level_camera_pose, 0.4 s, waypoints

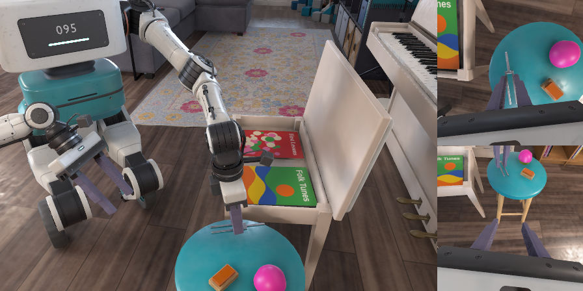R -244 548 579, 58 78 -21, -34 0 -94, 60. L 45 599 545, 14 99 2, 15 0 -99, 21. Camera 1106, 0 56 83, 100 0 0
R439637395558578479466500406060 L511650386514599502515500401021

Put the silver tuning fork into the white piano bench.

L513637394514599502516500401000
